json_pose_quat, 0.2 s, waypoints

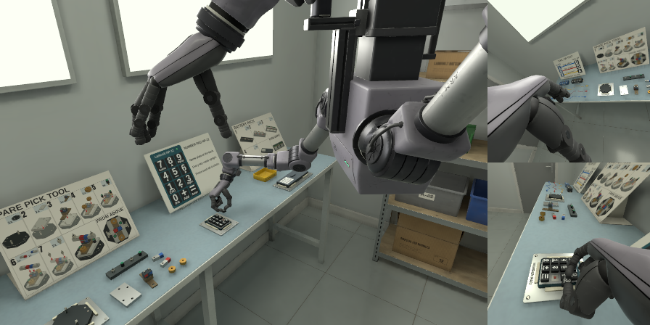R 461 -394 43, -25 36 -90, 88 48 -5, 4, tips 15 33 108, 22 58 110, 5 45 63, -12 43 56, -28 40 51. L 411 317 631, 0 0 -100, -100 0 0, 96, tips 15 12 123, 26 -105 124, 5 -106 125, -16 -106 122, -40 -102 103. Base. Camera 306 742 759, 5 -92 -39, -100 -4 -3
{"right": {"position": [0.461, -0.394, 0.043], "rotation": [0.207, -0.501, -0.835, -0.094], "gripper": 0.004, "thumb": [0.015, 0.033, 0.108], "index": [0.022, 0.058, 0.110], "middle": [0.005, 0.045, 0.063], "ring": [-0.012, 0.043, 0.056], "little": [-0.028, 0.040, 0.051]}, "left": {"position": [0.411, 0.317, 0.631], "rotation": [0.001, -0.707, 0.707, 0.001], "gripper": 0.096, "thumb": [0.015, 0.012, 0.123], "index": [0.026, -0.105, 0.124], "middle": [0.005, -0.106, 0.125], "ring": [-0.016, -0.106, 0.122], "little": [-0.040, -0.102, 0.103]}, "base": [0.000, 0.000, 0.000]}

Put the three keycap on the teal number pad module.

{"right": {"position": [0.471, -0.375, 0.034], "rotation": [0.218, -0.426, -0.875, -0.074], "gripper": 0.000, "thumb": [0.016, 0.039, 0.105], "index": [0.022, 0.051, 0.106], "little": [-0.027, 0.040, 0.051]}, "left": {"rotation": [0.000, -0.707, 0.707, 0.000]}}
